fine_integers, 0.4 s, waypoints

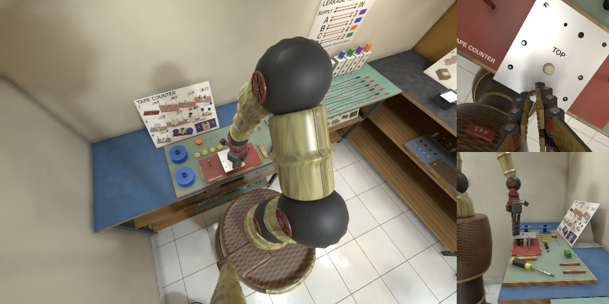R 349 -54 899, 0 0 -100, 46 -89 0, 8. Camera 34 160 1728, 43 -23 -87, -47 -88 0
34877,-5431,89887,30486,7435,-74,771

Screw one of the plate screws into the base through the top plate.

34895,-5456,89937,30477,7475,-74,1486
